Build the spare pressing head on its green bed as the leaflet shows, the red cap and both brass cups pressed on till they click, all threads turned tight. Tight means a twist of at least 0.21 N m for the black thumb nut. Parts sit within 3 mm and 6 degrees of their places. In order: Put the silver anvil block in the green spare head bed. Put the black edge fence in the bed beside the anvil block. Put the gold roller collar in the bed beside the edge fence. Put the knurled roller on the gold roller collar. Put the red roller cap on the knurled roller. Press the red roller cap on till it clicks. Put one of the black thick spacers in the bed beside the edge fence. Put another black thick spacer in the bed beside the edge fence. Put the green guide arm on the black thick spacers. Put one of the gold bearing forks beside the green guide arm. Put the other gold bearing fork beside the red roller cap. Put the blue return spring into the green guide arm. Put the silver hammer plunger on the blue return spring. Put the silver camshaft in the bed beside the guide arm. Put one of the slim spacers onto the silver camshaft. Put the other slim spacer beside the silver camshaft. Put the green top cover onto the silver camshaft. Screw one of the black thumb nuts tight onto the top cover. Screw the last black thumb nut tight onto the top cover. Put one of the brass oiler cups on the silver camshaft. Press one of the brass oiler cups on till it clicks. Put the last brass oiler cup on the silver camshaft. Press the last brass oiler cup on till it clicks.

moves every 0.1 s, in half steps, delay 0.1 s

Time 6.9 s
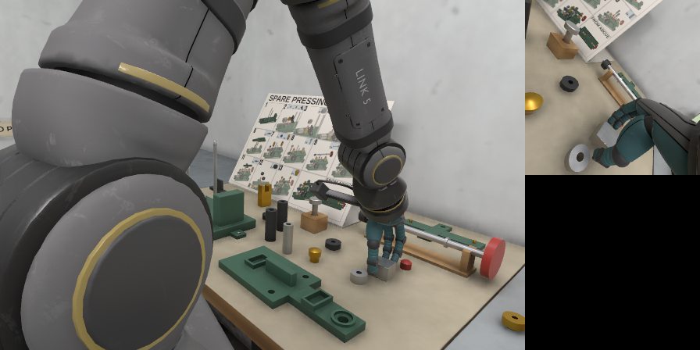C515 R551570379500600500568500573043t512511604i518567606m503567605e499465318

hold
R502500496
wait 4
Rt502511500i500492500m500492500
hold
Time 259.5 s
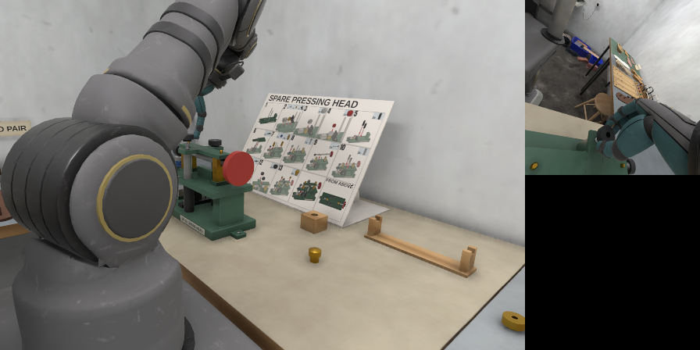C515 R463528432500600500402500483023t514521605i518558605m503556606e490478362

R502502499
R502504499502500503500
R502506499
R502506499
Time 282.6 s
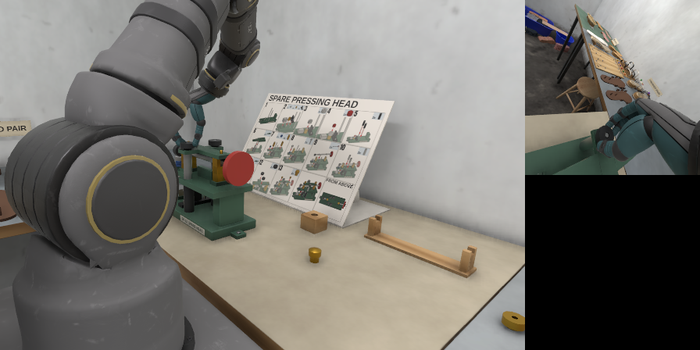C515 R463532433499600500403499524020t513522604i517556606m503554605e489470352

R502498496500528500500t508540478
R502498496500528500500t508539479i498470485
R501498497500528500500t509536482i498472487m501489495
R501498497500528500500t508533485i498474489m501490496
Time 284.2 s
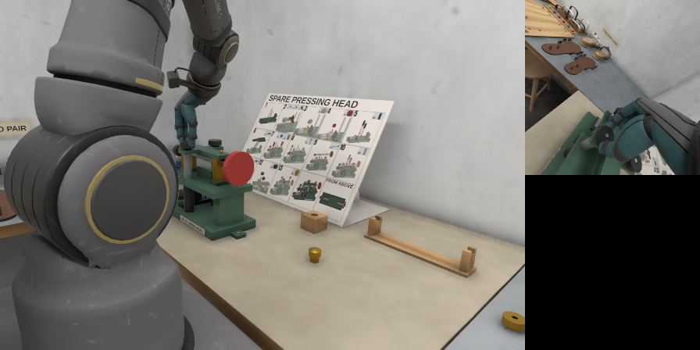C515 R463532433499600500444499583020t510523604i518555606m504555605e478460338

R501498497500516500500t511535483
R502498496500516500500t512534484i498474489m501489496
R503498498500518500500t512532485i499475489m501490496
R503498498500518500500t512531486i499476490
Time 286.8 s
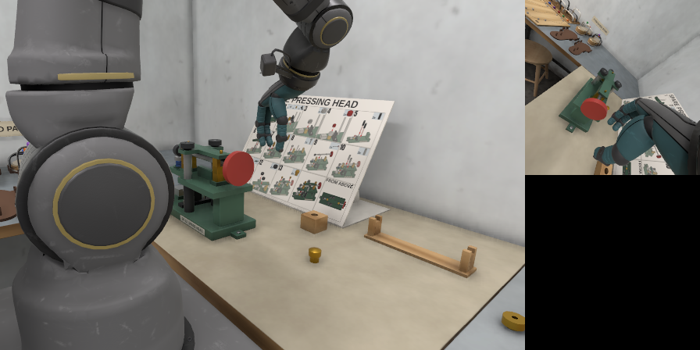C515 R508527400499600501455499589039t512513605i517565605m503565606e471457324

R586584442
R566608454499502498500
R548620467
R528614481500504500500
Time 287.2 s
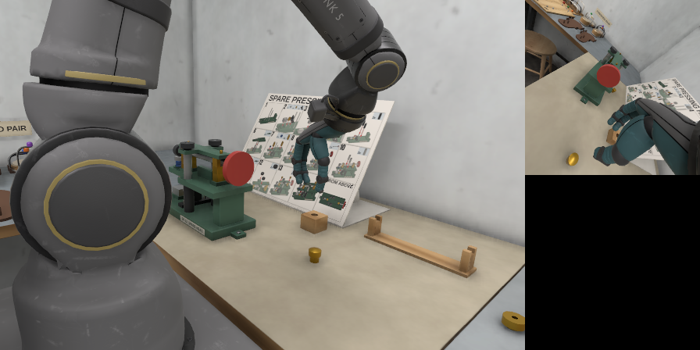C515 R523543390499600500456500590039t512513605i517565605m503565606e481458327

R514594489
R505558497
hold
R500504500499500498500
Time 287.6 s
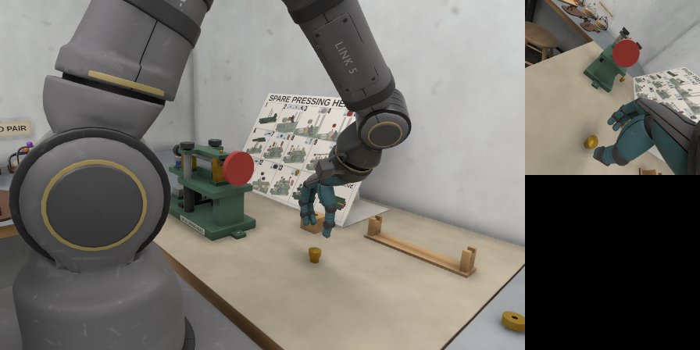C515 R525559388499600500458499591039t512513605i517565605m503565606e491462331

hold
hold
R501522502
R502542503
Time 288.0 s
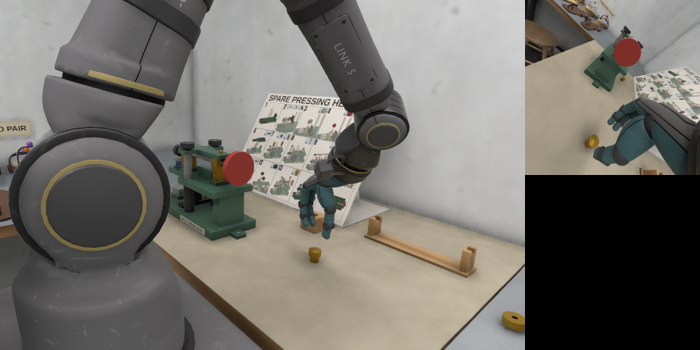C515 R525559388500600500458500591039t512513605i517565605m503565606e491462331

R502554503500498500500
R502550503
R501536502
R501522502
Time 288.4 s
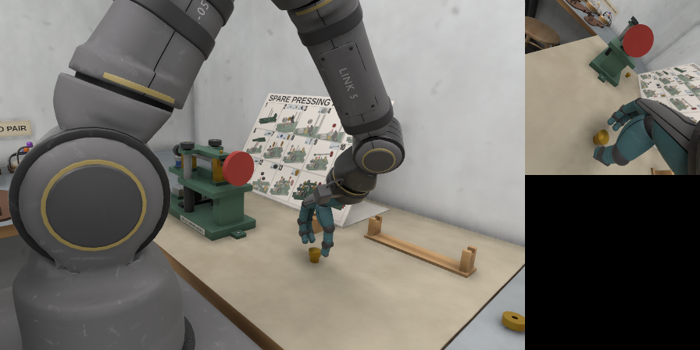C515 R526568389500600500457500590039t512513605i517565605m503565606e496465333

hold
hold
hold
Rt501508500i501494500m501494500
Rt502513500i501488500m501488500
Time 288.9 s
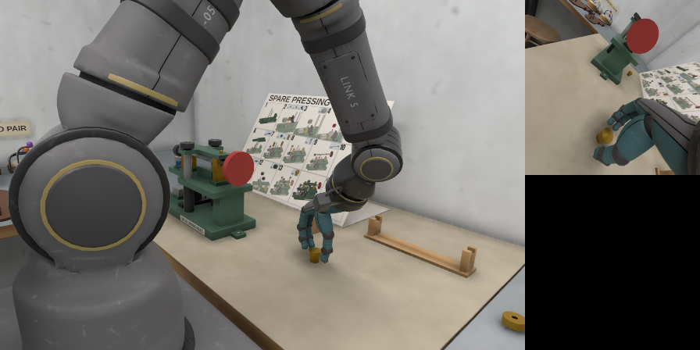C515 R526570389500600500457500590039t512513605i517565606m503565606e498466334

hold
hold
hold
Rt500505499i499497499m499498499
Rt500507499i499496499m499497499
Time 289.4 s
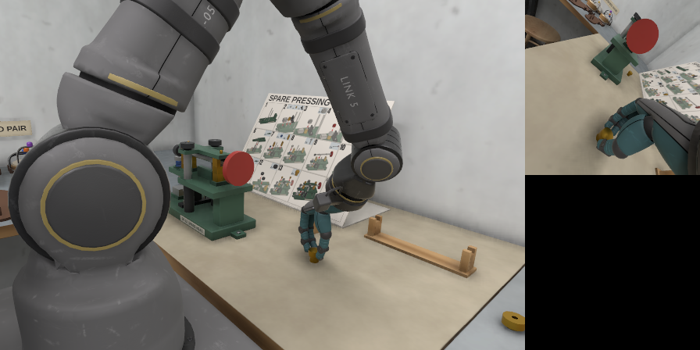C515 R526570389500600500457500590018t514524605i518555606m504554606e498466334

Rt500508498i499495498m499496498
Rt500510498i499494498m500496499
Rt500511497i499493498m501495499
Rt500512497i500493498
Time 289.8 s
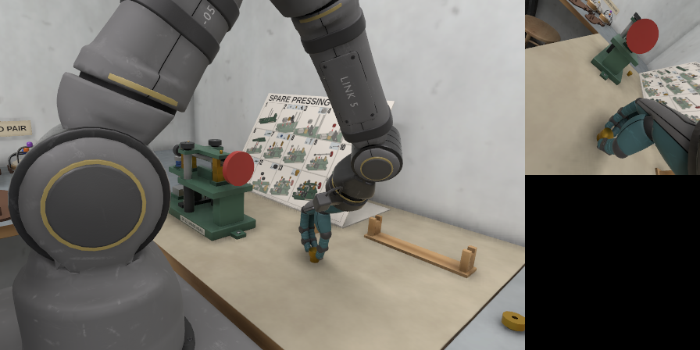C515 R526570389500600500457500590016t514525605i517554605m503552605e498466334

hold
hold
R500482500
R499462505500496500500
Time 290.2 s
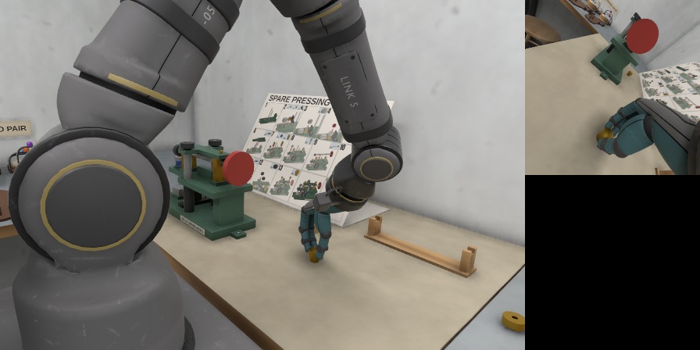C515 R526570389500600500457500590015t514525605i517554605m503552606e498466334

R490436522500490500500
R480420545500484500500
R469410572500478500500
R459408592500476500500
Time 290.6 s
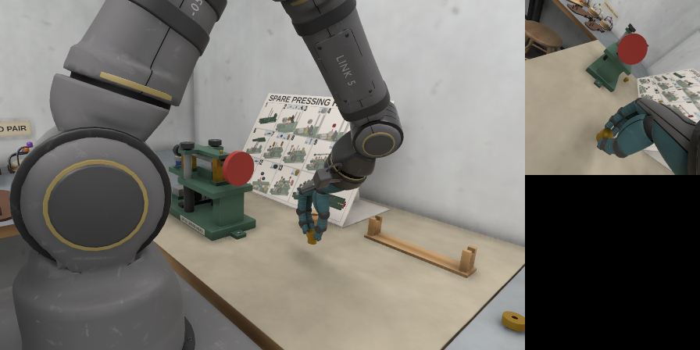C515 R524560393500600500452500588015t513525605i518554605m503552606e493463333

R447408599501474502500
R439408597501474502500
R425408584501472502500
R412408571500472500500
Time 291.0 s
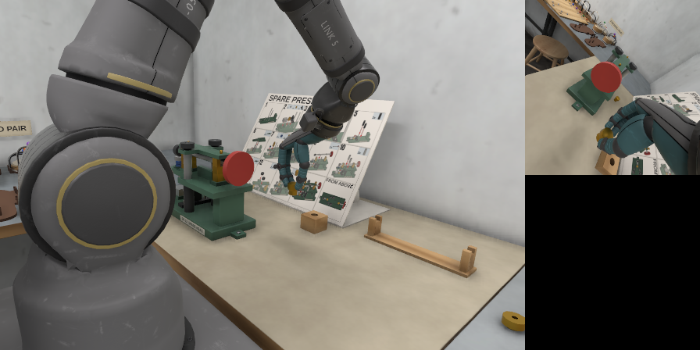C515 R515544410500600500439500579015t513525605i518554605m503552606e489463336

R399410553500474500500
R391416539502474499500
R384436527501474502500
R385462522501474502500
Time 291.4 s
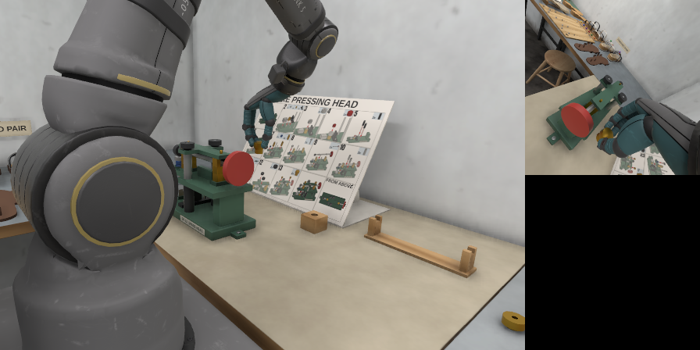C515 R498528421501600500427501568015t513525605i518554605m503552606e484462338

R419502513501480502500
R460532507501488502500
R489534502
R500518500500498500500
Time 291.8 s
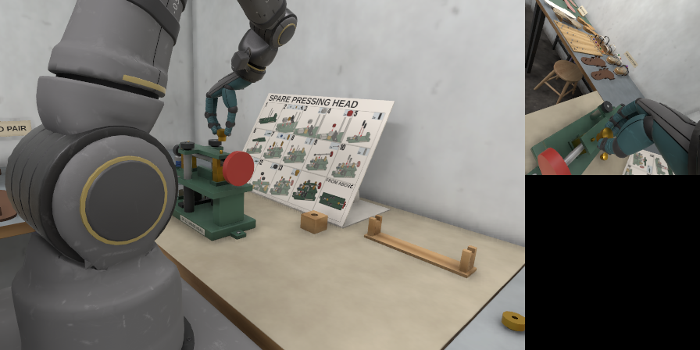C515 R481525424500600500418500558015t513525605i518554605m503552606e481461339

hold
R502500499
hold
hold
hold
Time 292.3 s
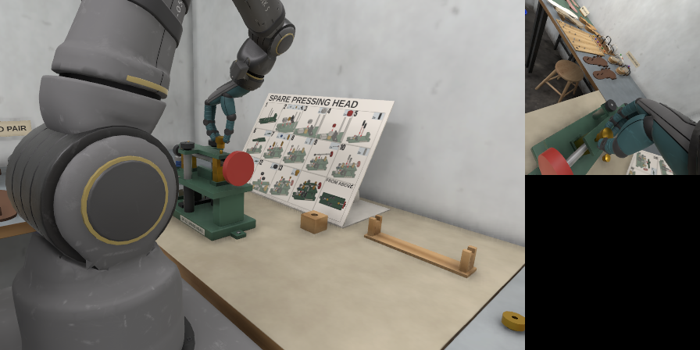C515 R481528424501600500418500557015t513525605i518554605m503552606e482461339

hold
R502502496504500500500
R502504496
R502506496
R502506499
R502508499
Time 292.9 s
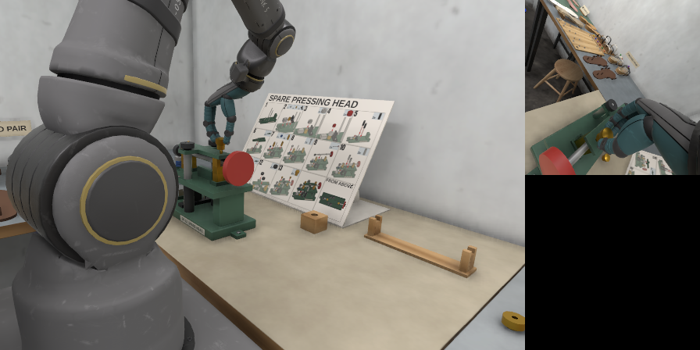C515 R481529424501600502418499557015t513525605i518554605m503552606e481461338

R502508499
R502508499
R502506499
hold
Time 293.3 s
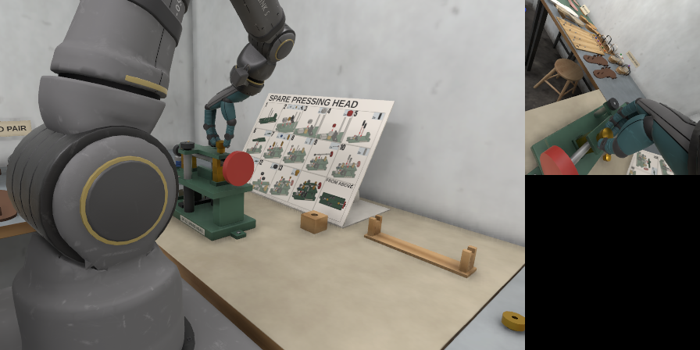C515 R481530424501600502418499557015t513525605i518554605m503552606e482461339

hold
R502502499t499501499i500499500m500500499
R502504499t499500500i500499500m500500499
Rt500499500i500501500m500501500
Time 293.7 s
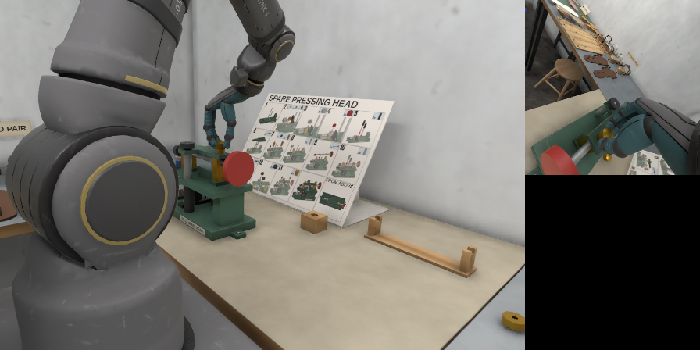C515 R481531424501600502418499557016t513525605i518554605m503553606e482461339

Ri500501500
Rt501499500i500502500m500502501
Rt500498500i500503500m500503500
Rt500494500i500506500m500506500
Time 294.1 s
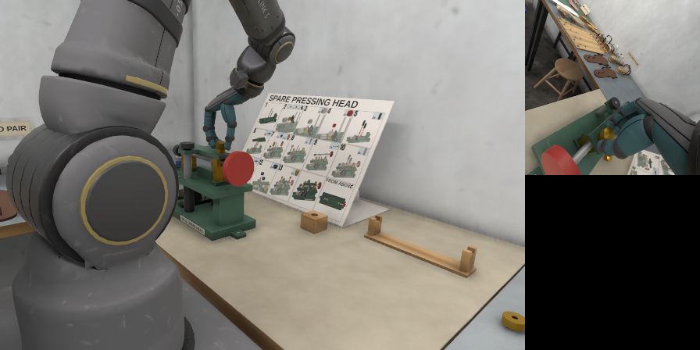C515 R481531424501600502418499557020t513523605i518556606m503555606e482461339

R500494500t500490500i500510500m500510500
R500482500498500501500t500490500i500510500m500510500
R498470504497500502500t500493499i500505499m500507499
R486470511i500502500
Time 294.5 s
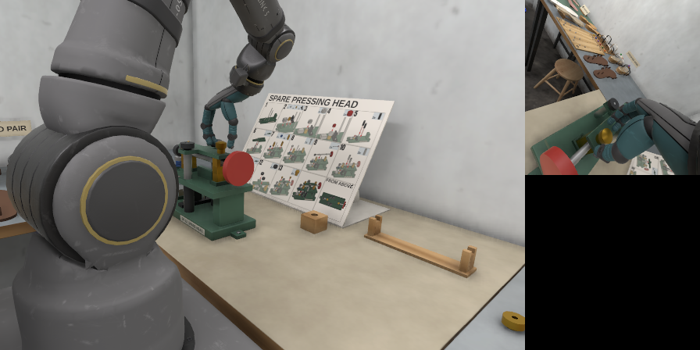C515 R481529424501600501418500557039t513514605i518566606m503565606e482461339

R473478521
R468490521
R475498517
R489502509
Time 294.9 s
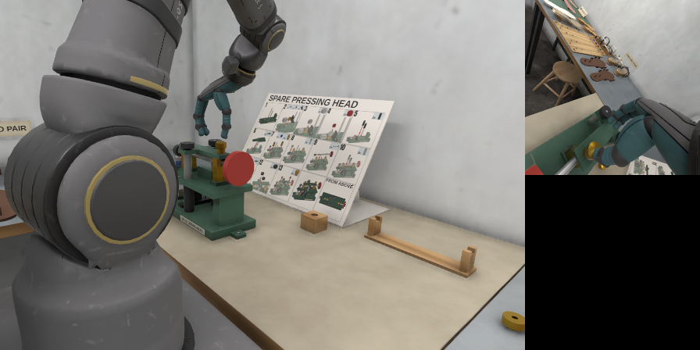C515 R476526427500600500418500557043t513512604i518567606m503567605e481462340

hold
Rt500501500
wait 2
R502504499
R502510499
R502518499
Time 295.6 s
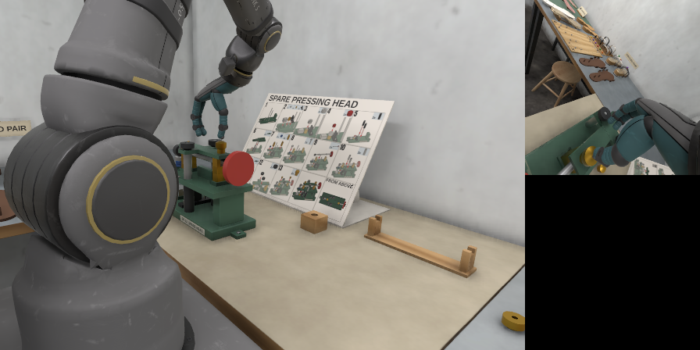C515 R475527428500600500418500557042t513512604i518567606m503567605e482462341

R502522499
R502528499
R503532501
Rt500501501
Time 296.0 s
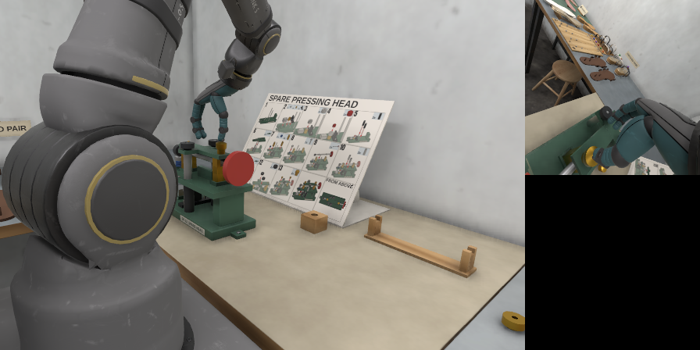C515 R475528428501600501418500557043t513511604i518567606m503567605e482462341

R504530500
hold
hold
Rt501500502
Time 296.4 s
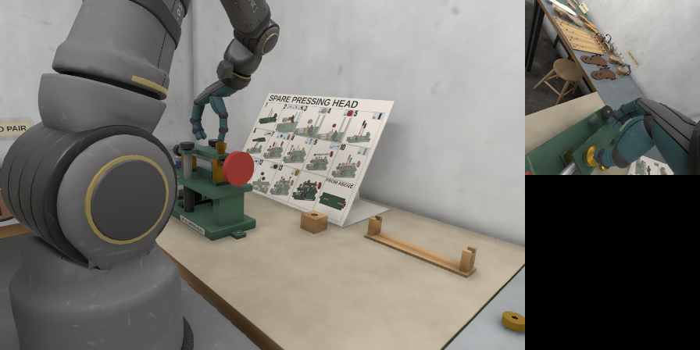C515 R475528428502600500418502557042t512512604i518567606m503567605e482462342

R504528502
R504520502
R503510501
R503498501t501499501
R504488502
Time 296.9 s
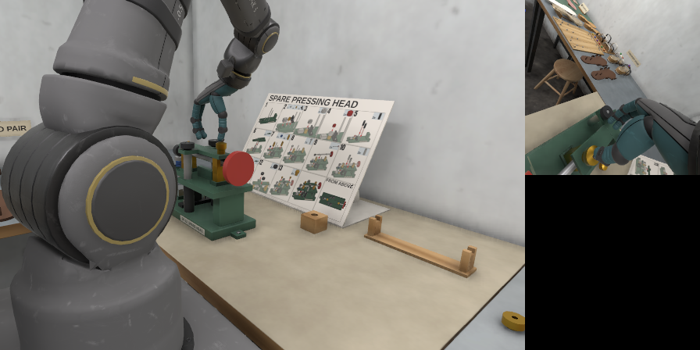C515 R475528428502600499418502557041t513513605i518567606m503567605e482462342

R506476510
R511466526
R520470560t500500499
R530484594
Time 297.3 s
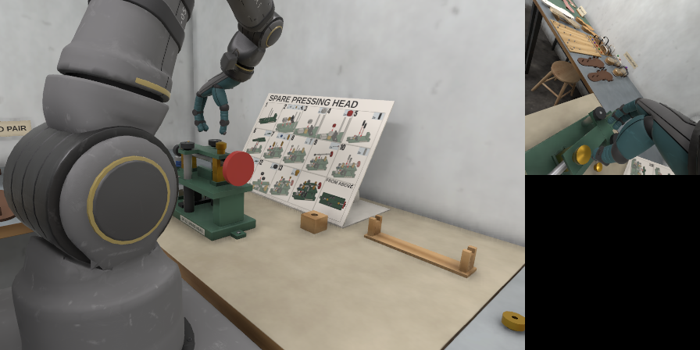C515 R476523431500600500418500557043t513512605i518567606m503567605e482463342

R537510613
R537540613500500500500
R528578590
R521608567
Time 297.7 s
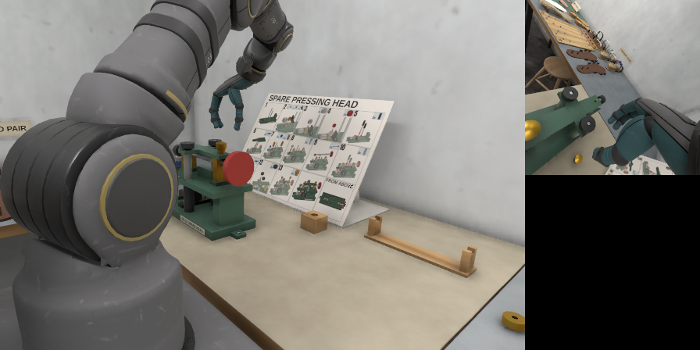C515 R482526450500600499418500557042t513512604i518567606m503567605e489475359

R513626541
R510630524
R506618510
R504596502
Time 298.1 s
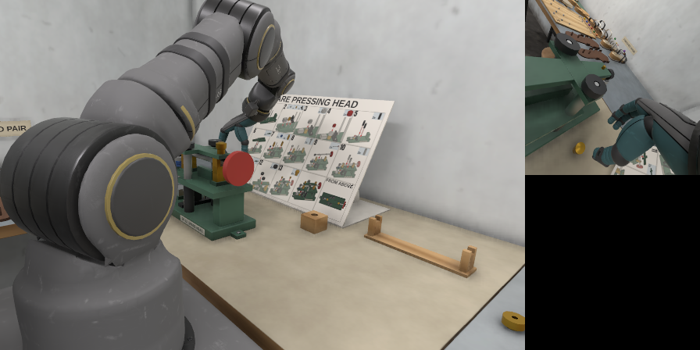C515 R485549458500600499418500557042t513512604i518567606m503567605e492488370

R502558499
R502526499
hold
hold
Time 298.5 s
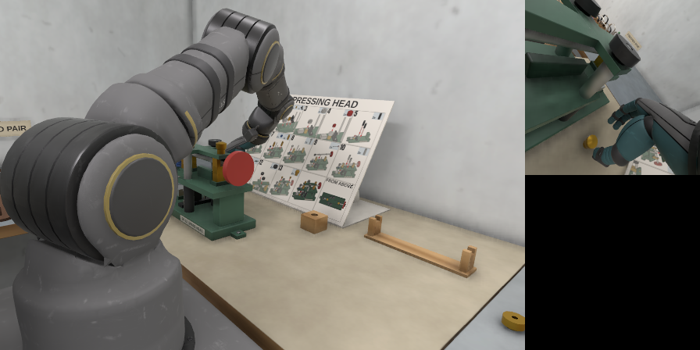C515 R485559458500600500418500557042t513512604i518567606m503567605e494492371

hold
R502518499
R502540499
R502554499
R501550497
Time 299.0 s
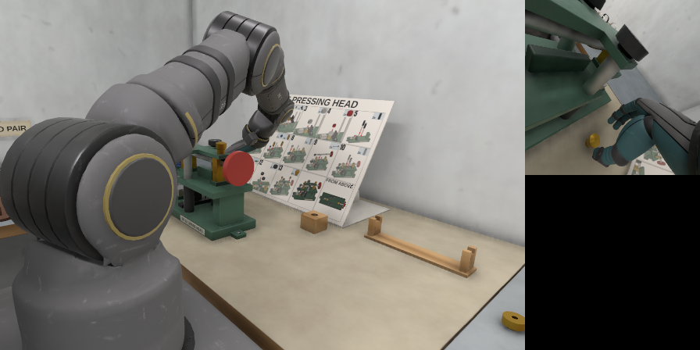C515 R485562458500600500418500557042t513512604i518567606m503567605e494493372

R501536497
R501522497
hold
hold
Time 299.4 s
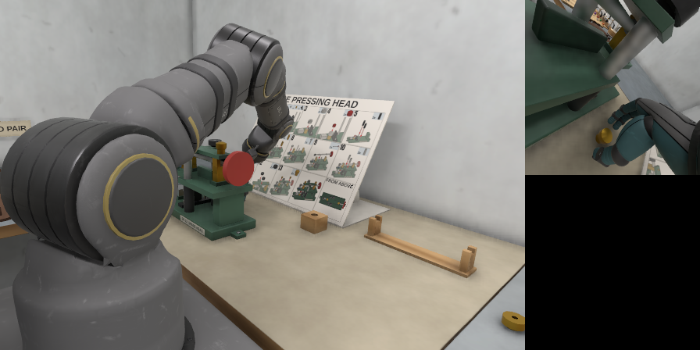C515 R485570458500600500418500557042t513512604i518567606m503567605e495496373

hold
Rt500507500i500494500m500493500
Rt501514500i500486500m500486500
Rm500487500
hold
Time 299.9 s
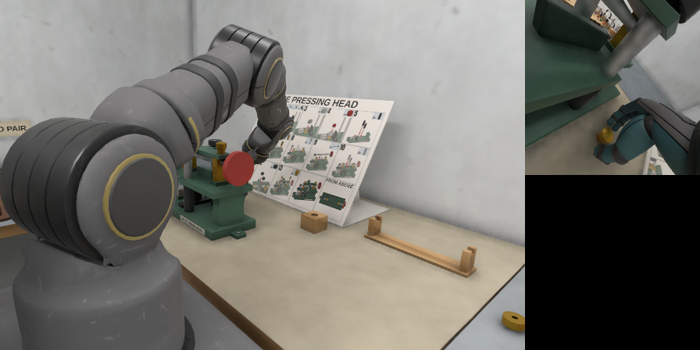C515 R485570458500600500418500557031t513517605i518561606m503561605e495496373

hold
Rt500504500i500497499
Rt500507499i500496498m500498500
Rt500509499i500495498m501497500
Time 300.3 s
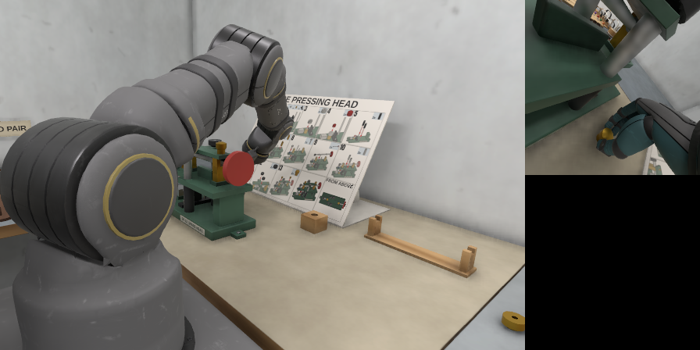C515 R485570458500600500418500557018t514524605i518554606m503553605e495496373

Rt500510498i500494498m501496500
Rt500511497m501495499
R500500500t500512496i499493499
hold
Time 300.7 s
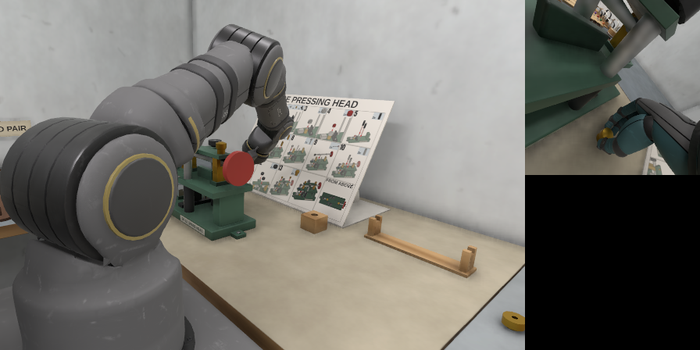C515 R485570458500600500418500557015t514525605i518554605m504553606e495496373

hold
R502482499
R502462499
R501432497
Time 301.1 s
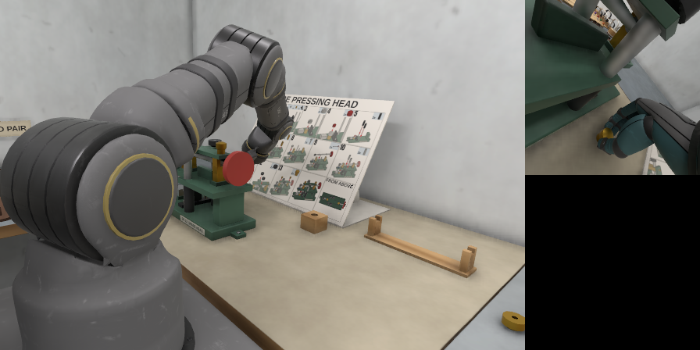C515 R485569458500600500418500557015t514526605i518554606m504553606e495495373

R498408497
R495384496
R492370495
R483364491
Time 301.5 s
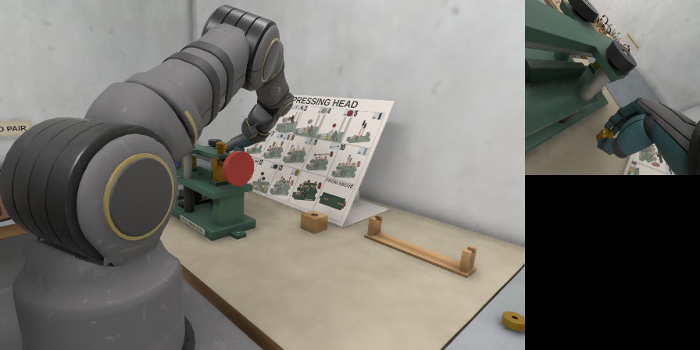C515 R484555458500600500418500557015t514526605i518554606m504553606e493490371

R474364488
R452378478
R429398470
R407442460
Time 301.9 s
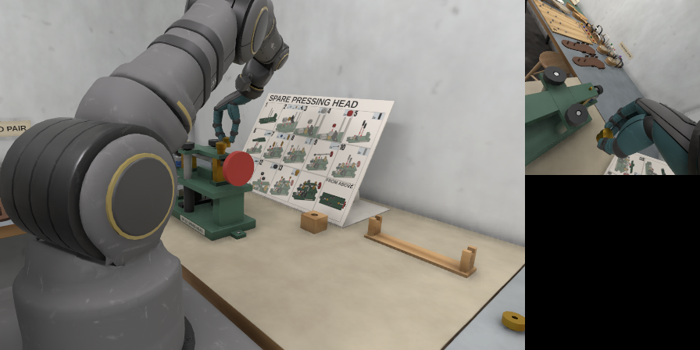C515 R480531456500600500418500557015t514526605i518554606m504553606e489482366

R397480456
R418514465e465460465
R450530479
R480526491
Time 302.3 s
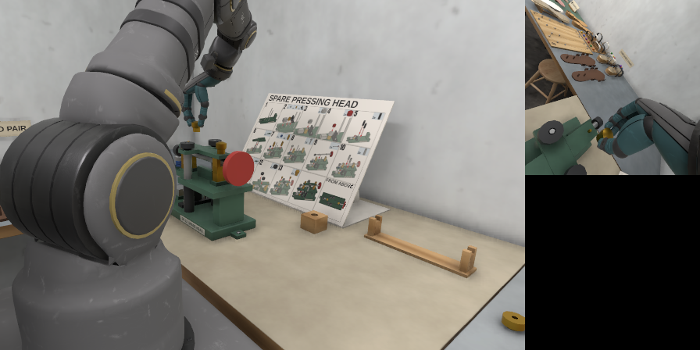C515 R463524449500600500418500557015t514526605i518554606m504553606e483472359

hold
hold
hold
R502500499503500501500
R501500497505500501500
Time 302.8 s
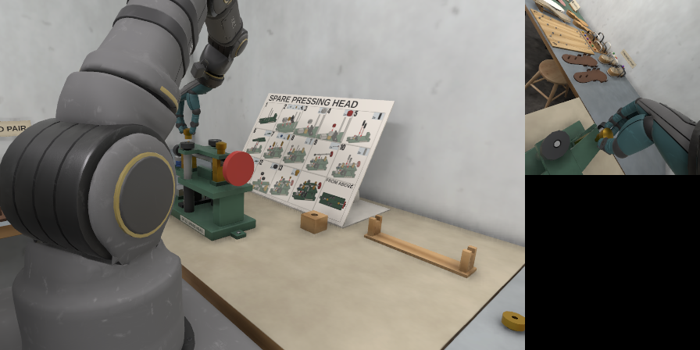C515 R460528448500600500418500557015t514526605i518554606m504553606e481471358

R501502497507500500500
R502506496
R503508498
R502508499
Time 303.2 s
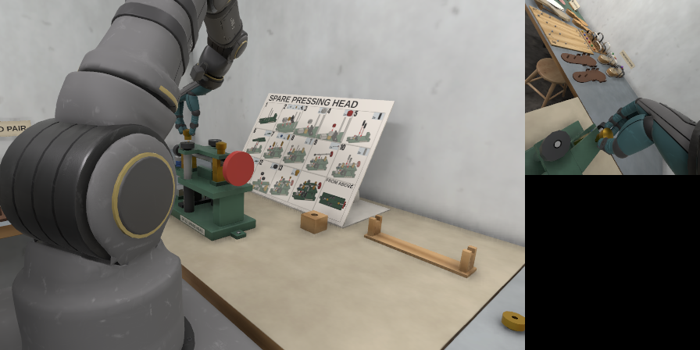C515 R460528448500600503418498557015t514526605i518554606m504553606e481470357

R502508499
R502508499
R502506499
R502504499
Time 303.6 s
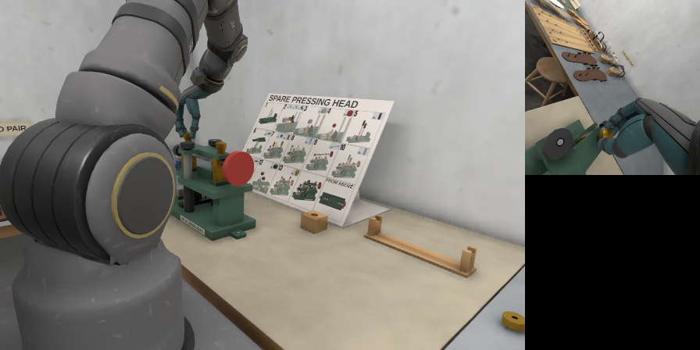C515 R460530448500600503418498557015t514526605i518554606m504553606e482471357

hold
hold
R502502499t499501500i500500499m500500499
R502504499t500499500i500499500m500499500
Ri500501500m500501500
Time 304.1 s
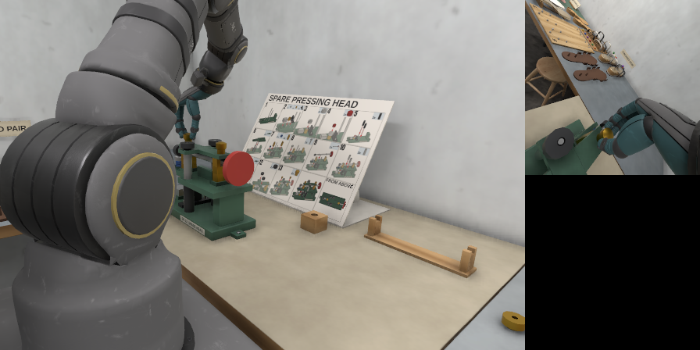C515 R460531448500600504418498557017t513525605i518554606m504553606e482471357

Rt500499500i500501500m500502500
Rt500499500i500502500m500503500
Rt500498500i500503500m500503500
R502498499t500492500i500508500m500508500
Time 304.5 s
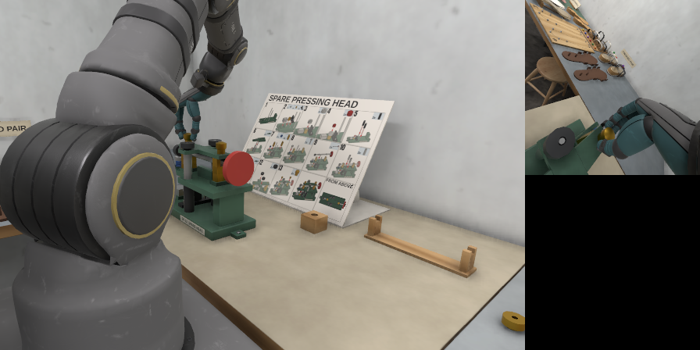C515 R460531448500600503418498557021t513523605i518556606m504556606e482471357

R502494499t500489499i500511499m500511499
R500482500496500500500
R497470502493500500500
R486470511t499498500i500501500
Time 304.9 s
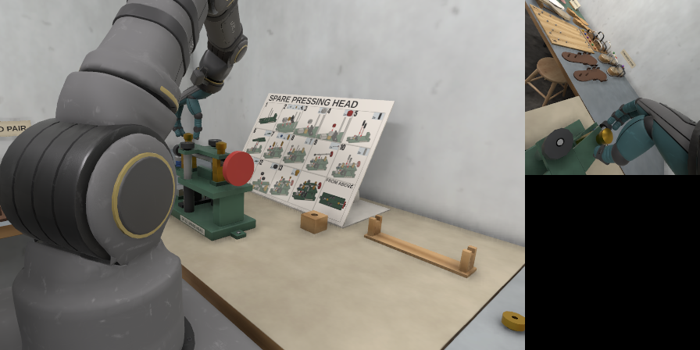C515 R460530448500600502418499557041t513513604i518566605m504566605e482471357

R475478520
R471490522
R478498518
R489502509m499499500
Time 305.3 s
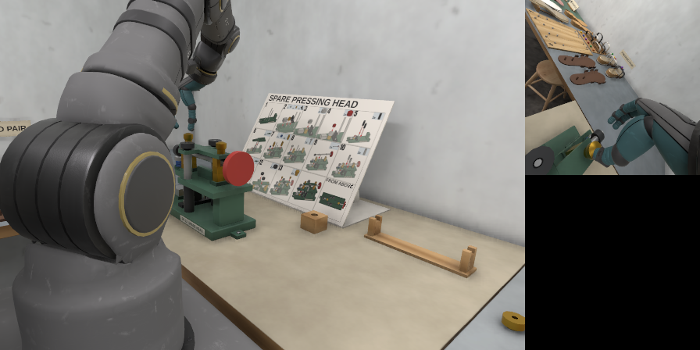C515 R455526452500600500418500557043t512512604i518567605m504567605e480473361

R497500502
hold
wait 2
R502504499
R502510499
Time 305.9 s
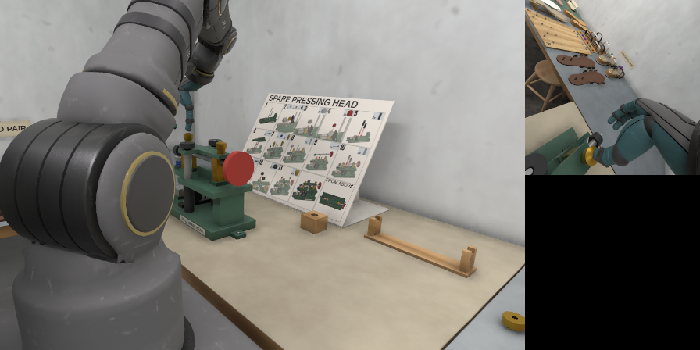C515 R454527452500600500418500557042t512512604i518567605m503566605e479474362

R502516499
R503520498
R503528498
R503532501
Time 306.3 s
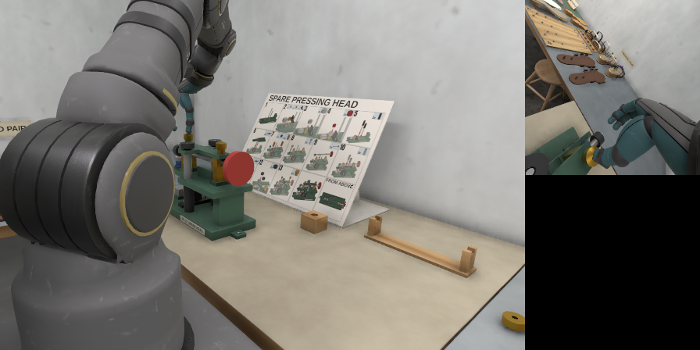C515 R454528452501600500418500557043t512511604i518567605m503566605e479474362

Rt501501500
hold
Rt502501501
R504530502
